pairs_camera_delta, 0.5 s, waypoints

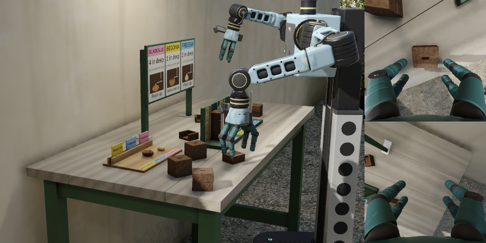R 202 -303 2355, -26 93 24, 3 -24 97, 74, tips 19 -45 131, 19 45 131, -19 45 131, -19 -45 131. L 177 84 1564, 0 97 23, 78 -15 60, 69, tips 19 43 131, 19 -42 131, -19 -43 132, -19 43 132. Base. Camera 498, 0 -97 -24

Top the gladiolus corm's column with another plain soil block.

R: position x=+0 y=+0 z=+0 grip=+1 thumb thumb_x=+0 thumb_y=+0 thumb_z=+0 index index_x=+0 index_y=+0 index_z=+0 middle middle_x=+0 middle_y=+0 middle_z=+0 ring ring_x=+0 ring_y=+0 ring_z=+0 | L: position x=+0 y=+25 z=+7 rotation rx=+0.0 ry=-1.7 rz=+0.0 grip=+1 thumb thumb_x=+0 thumb_y=-1 thumb_z=+0 index index_x=+0 index_y=+0 index_z=+0 middle middle_x=+0 middle_y=+0 middle_z=+0 ring ring_x=+0 ring_y=+0 ring_z=+0 | base forward=+0 left=+0 turn_left=+0.0
